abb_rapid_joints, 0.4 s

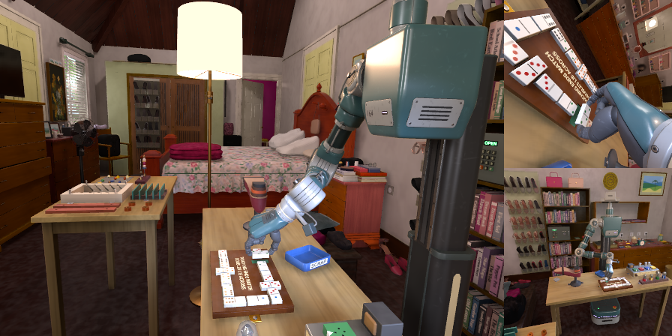R joints 13 31 -69 116 -20 -91 54, 362 -75 846, 5 -40 -92, 99 14 0, 28, tips 15 16 124, 15 75 125, 6 44 68, -10 41 60, -21 40 55. Torso joints 835. Base. Camera 411 699 1217, -2 -99 -17, -100 2 3
MoveAbsJ [13.5,31.0,-69.2,115.8,-19.6,-91.3,53.9], vmax, fine, tool0;
g_MoveTo 28.2;
Set_thumb [14.9,16.3,124.2];
Set_index [15.2,75.4,125.5];
Set_middle [6.4,43.7,68.0];
Set_ring [-9.7,41.4,60.3];
Set_little [-21.3,39.8,54.6];
Set_torso [835.3];
Set_base [0.0,0.0,0.0];

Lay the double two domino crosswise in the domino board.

MoveAbsJ [13.3,30.5,-69.2,115.2,-19.8,-91.4,54.2], vmax, fine, tool0;
g_MoveTo 13.1;
Set_thumb [15.0,22.3,123.5];
Set_index [15.0,70.2,124.6];
Set_middle [6.3,43.7,68.6];
Set_ring [-9.8,41.5,60.0];
Set_little [-21.0,39.8,54.5];
